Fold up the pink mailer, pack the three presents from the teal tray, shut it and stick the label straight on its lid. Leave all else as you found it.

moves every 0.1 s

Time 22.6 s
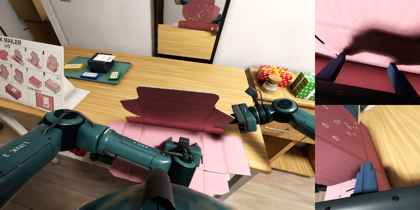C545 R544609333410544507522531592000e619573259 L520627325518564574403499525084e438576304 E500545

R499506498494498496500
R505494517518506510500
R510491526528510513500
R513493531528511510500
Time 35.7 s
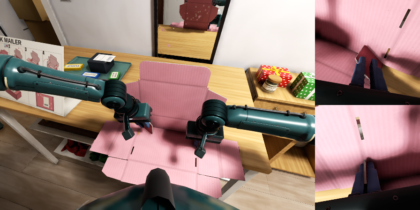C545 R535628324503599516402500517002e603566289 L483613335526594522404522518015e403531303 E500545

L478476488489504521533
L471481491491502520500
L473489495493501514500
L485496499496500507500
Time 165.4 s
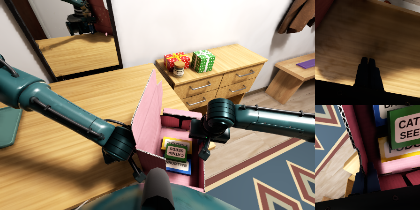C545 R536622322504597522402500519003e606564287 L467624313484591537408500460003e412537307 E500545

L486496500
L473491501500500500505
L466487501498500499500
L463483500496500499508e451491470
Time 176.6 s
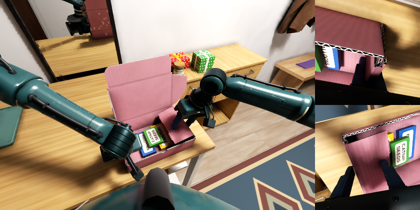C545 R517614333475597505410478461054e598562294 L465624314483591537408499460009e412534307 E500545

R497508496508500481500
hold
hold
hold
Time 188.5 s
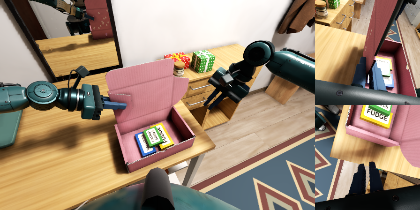C545 R541595344458591500431468565009e611553285 L468589338581548534539500408008e371537272 E500545

R499489521479534520497
R499490521479534520500
R499490522480534521495
R498490524481533520500
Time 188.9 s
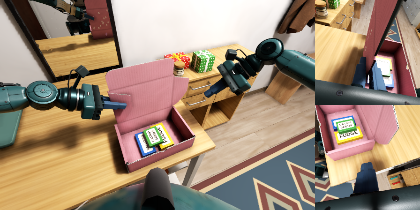C545 R541590353432573503484481597000e611556284 L468589338581548534539500408008e371537272 E500545

R495491527482529519500
R483495533488519518500
R472500537496509515500
R464503530500504512500
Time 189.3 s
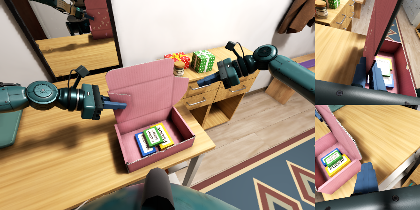C545 R534588367417554513516500599000e604562289 L468589338581548534539500408008e371537272 E500545

R462504516501501508500e477510515
R472504492501498504500e495506501
R484502472501495501536e511503489
R493501466501491500500
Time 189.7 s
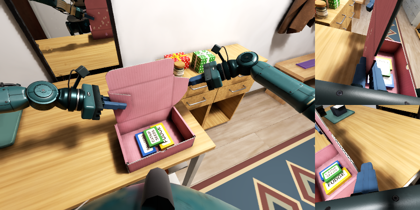C545 R522590366413548512514501599000e601565291 L468589338581548534539500408008e371537272 E500545

R495500469501487500500
R496501481500490501500
R497501492
hold
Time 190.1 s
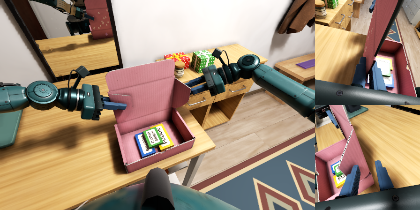C545 R521590358412547502502501600035e602566289 L468589337581548533537500407008e371537272 E500545

hold
hold
hold
R493500495500496499514
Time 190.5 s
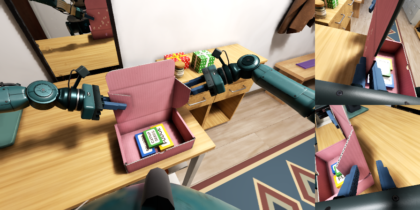C545 R520590357412547501502501600036e602566289 L468589337581548532537500407008e371537272 E500545

R487500491500494499526
R483500490501492500500 L499500502500500500500
R481500489501491500517 L499500503500503500500
R477500491500490500500 L499500503500504500500
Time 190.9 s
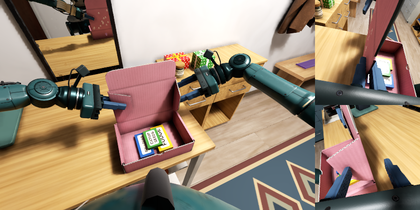C545 R513590353412547491490500600066e599567292 L468589338583548528533499406008e371538272 E500545

R474500493500489500493 L499500502500504500500
R474500495500489500500
R476500496500490500480 L501500500500502500500
R484499498501493500500
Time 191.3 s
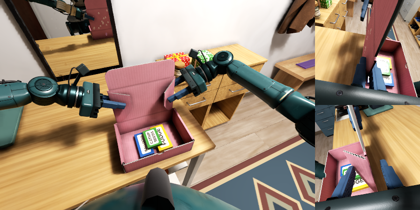C545 R503590351415547478475500597045e589567298 L468589338584548526530499405008e372540273 E500545

R492500499501496500473
R496500499500498500500
R497500499500498500475
R497500499500498500500 L501500499
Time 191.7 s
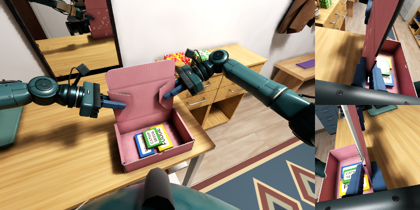C545 R501590350416547474471500596012e586567300 L468589338584548526529500404008e372540273 E500545

R497500499500498500500
hold
R498500500
R498500500501501500497
hold
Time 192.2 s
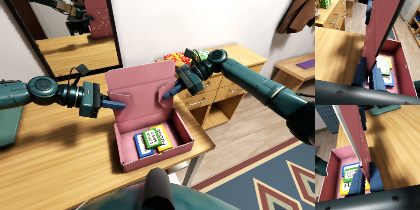C545 R501590350416547472469500595010e585566300 L467589338584548525529500404008e371540273 E500545

R498500500500501500516
hold
hold
R500500501501501500500
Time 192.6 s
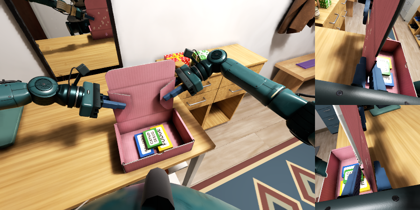C545 R501590350416547473469500595026e585567301 L468589338584548525529499404008e372540273 E500545

R501500501501501500513
R506500503500504500500
R511500505500507500511
R518498504500509500500
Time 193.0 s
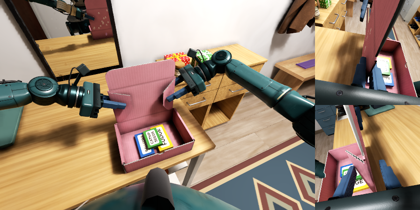C545 R504589351414547479476500597046e588567299 L468589338584548526530499404008e372540273 E500545

R524495503500510500486e526496486
R533489505500510500500e528491485
R537481509500508499472
R531474514500503494500 L500500500500498500500
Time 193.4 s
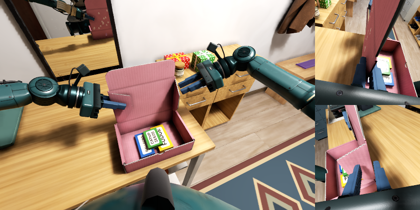C545 R518584355413549491489500599020e599564293 L468590338584548526530499404008e372540273 E500545

R519469518501498489475 L500500500500495500500
R507466522503493483500 L499500500500494500500
R501468522503490480500 L499500501500494500500
R499480513502493487500
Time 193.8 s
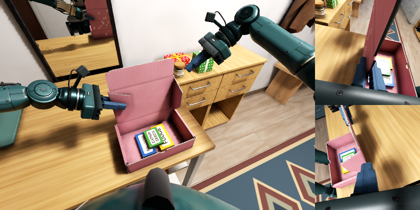C545 R521569363428568484479500598000e590549303 L468590338581548532537500407008e371538272 E500545

R499493504501498495500
hold
hold
L500500500
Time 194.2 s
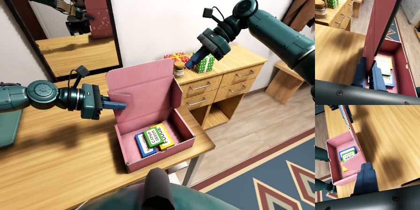C545 R521569364430570484478500598000e587546304 L468590338581548532537500407008e371538272 E500545

hold
R490494502502495495500
R472484507505485485500
R457478503507483479500
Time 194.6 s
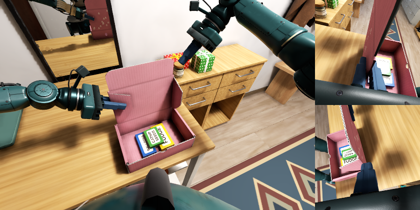C545 R513564365443580479465500594000e577540308 L468590338581548532537500407008e371538272 E500545

R451481492508490478500
R451488483508496482500e466475504
R450494477507498486500e471481502
R451498474505499488500
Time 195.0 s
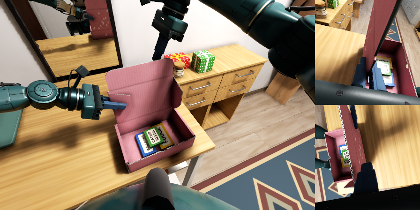C545 R492560357467593485458500591000e559528311 L468590338581548533537500407008e371537272 E500545

R455500471504500490500
R468501472503501494510
R485503474502500497509
R497505479501500499524
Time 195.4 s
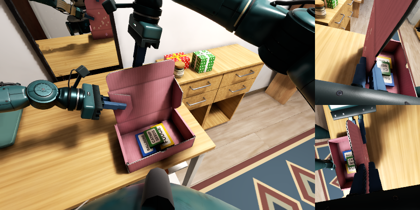C545 R481560346476597490459499591008e554526311 L468590337581549532536500407008e371537272 E500545

R502507485
R502511488498500501525
R502516490
R502520492499499500516e510507500
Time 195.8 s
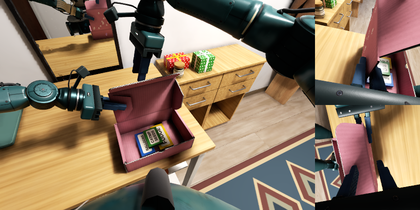C545 R482564342475596490459500591041e558529312 L468590337582549531536500407009e371538272 E500545

R501523493e509508500
R501525494499500501505
R501528495
R501523496
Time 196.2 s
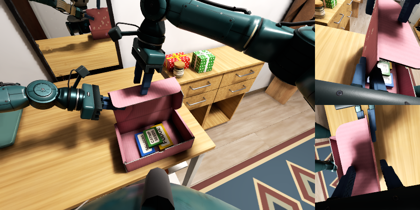C545 R482574339475596489459500591050e562533312 L468589337581549531536500407009e371538272 E500545

hold
R500506500500500500500
hold
hold
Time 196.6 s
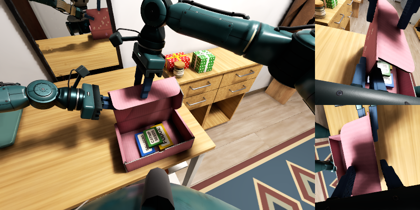C545 R483575339475596489459500591050e562534312 L468589337582548532536500407008e371538272 E500545

R501503497500502500497
R502504495500503500500 L500500502499498500520
hold
R501503499499501500500
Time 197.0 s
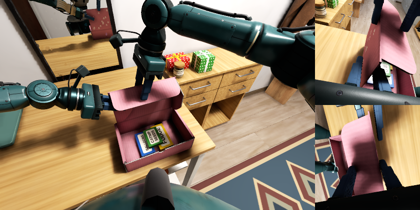C545 R483576338475596490462500592047e564534312 L468589338581549532537499407024e371537272 E500545

hold
L499500500
L495499497
L490499495
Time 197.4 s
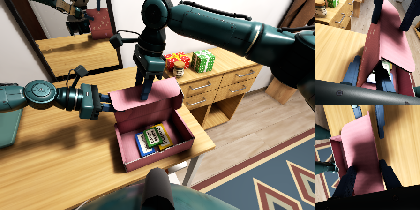C545 R483576337475596490462500593047e564534312 L466589337581549533538499407029e371537271 E500545

L483498492
R500502500 L477497489500500500495
R502505495 L470497487
R505508490 L468500488500502501480
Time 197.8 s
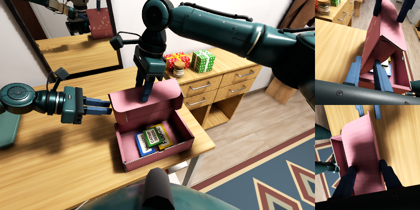C545 R484577336475596490462500592048e564535311 L455588332581549533538500407020e366539260 E500545

R506510488 L473515506499513505500
R505510489 L482532525498524508485
R505511490 L499540529498522506500
R506512489 L514541523499514504500e525522543
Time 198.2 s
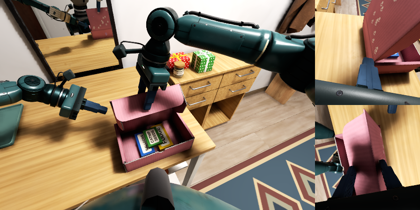C546 R486580330475596490462500592048e569536311 L451601340582556508510500401000e371543271 E500545

R506512488500500500500 L526540516e524530533
R506513489 L533539512500501501500e523529526
R505515490500500500500 L532531507e518521518
R505515491500500500503 L527521500
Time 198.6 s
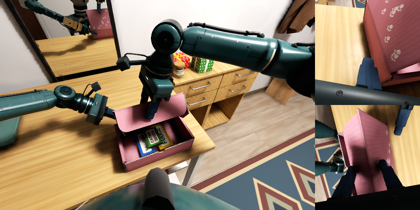C545 R488584325474596491462499593048e573539310 L463616344582557505507500400000e380554283 E500545

R505515491 L524512495
R505516491502500501500 L520507492
R505518490509500503500 L512503495
R505520489514500505500
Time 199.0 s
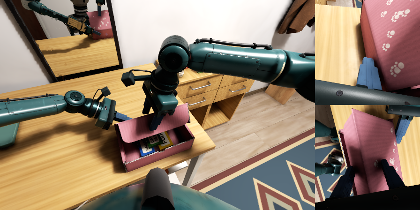C545 R490591321471596500462489592053e578542308 L470619342582557506508500400000e383556285 E500545

R503514493510500504500
R501506498503500502500
hold
hold
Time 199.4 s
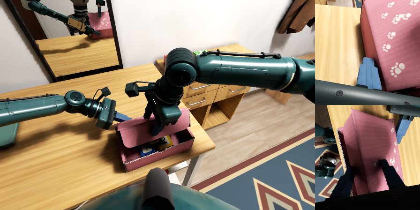C545 R490593319469595506463482591053e582543307 L470619342582557506508500400000e383556285 E500545

R502513497510500504497
R504524492520500508500e521512490
R504528491524500511500e522526486
R503525493523501510500e519540484 L501501499
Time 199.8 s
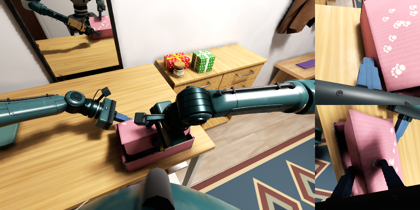C545 R492602316458585532467453582051e589549303 L470619342582557506508500400000e383556285 E500545

R501515496514501507500e511531488
R500505499
hold
hold
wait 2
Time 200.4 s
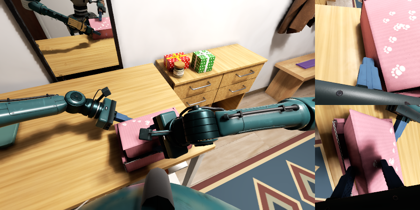C545 R492604315455581539469445578051e591557300 L470619342582557506508500400000e383556285 E500545

R500500500 L500500500
hold
hold
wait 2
R499501502501500499500
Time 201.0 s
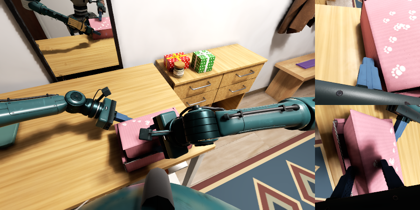C545 R492604315455581538469446578051e591557300 L470619342582557506508500400000e383556285 E500545

R498501503e496507500
R498501503
hold
hold
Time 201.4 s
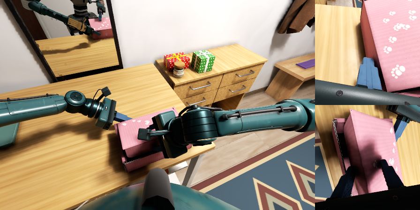C545 R492604315456581539468445578051e591558300 L470619342582558506508500400000e383556285 E500545

R501503497495500498507e498506499
R503505492490500495514e496508500
R504506490487500495500e496504501
R504507489486500495513
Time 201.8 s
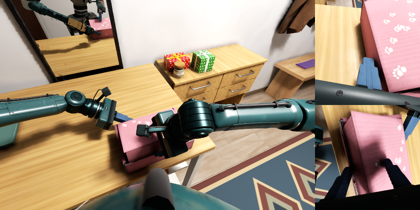C545 R493606312461588526466460585070e590560300 L470619342582557506507500400000e383556285 E500545

R505513488484500493500
R504516489483500493500 L496499501
R503516493487500495500 L478491503500499501500
R502510498493499497488 L460481502500496503500
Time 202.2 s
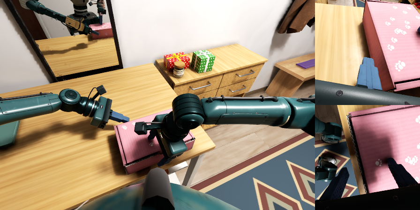C545 R494612308469595507463481591078e587561301 L464616343581558507509500400000e381555283 E500545

R504491505499500499500 L454473493498490508500
R509472513504500501471 L455470483497485514500
R520471524506500502500 L461470477500487518500
R530480533505500502473e528484487 L468473476503495520510
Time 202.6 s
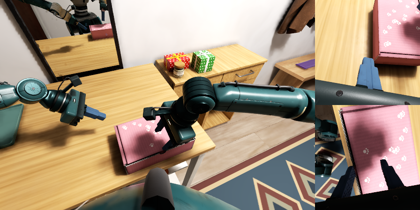C545 R501603316467594512463476590047e592557300 L445603335564574520526503404000e369541268 E500545

R534485539505500502500e529486484 L478479479508513521507
R535486540505500502474e527488483 L485484482512529521506
R536486539505500502500 L489487484513537522500e502488503
R536486539505500502475 L490488485514540522506e503487505
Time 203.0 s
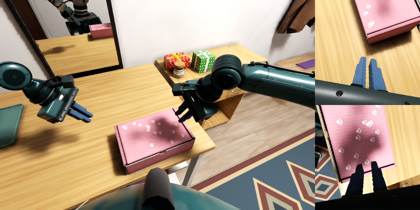C545 R517596333464591519464468588012e604551293 L438596327544589512480523405010e367535263 E500545

R537486540505500502500 L490487486515541522500
R533487537505500502500 L490488487513537521500
R520492522 L493492492508522513500
L498497498502508504500
